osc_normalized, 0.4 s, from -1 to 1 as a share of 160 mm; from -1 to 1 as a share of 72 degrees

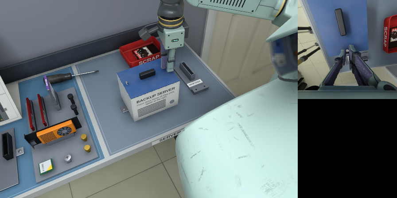R 574 -15 133, 0 0 -100, 98 -20 0, 8. Camera 104 249 611, 60 -24 -77, -42 -91 -4

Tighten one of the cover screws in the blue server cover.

[0.000, 0.001, 0.000, 0.000, -0.001, -0.037, 1.00]
